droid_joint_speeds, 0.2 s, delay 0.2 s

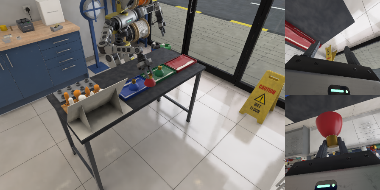R joints 65 61 -62 82 -129 61 42, 611 -451 183, 64 -21 -74, 32 95 0, 33. L joints 114 81 -109 141 76 -85 -102, 343 296 202, 33 10 -94, -31 95 -1, 80. Torso joints 422. Base. Camera 1182 -1470 967, -41 65 -64, 85 53 0

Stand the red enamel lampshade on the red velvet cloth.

[0.10, -0.11, -0.16, 0.22, -0.04, 0.07, 0.14, 0.77, 0.00, 0.00, 0.00, 0.01, -0.01, 0.00, 0.01, 0.27, 0.003, 0.000, 0.000, 0.00]
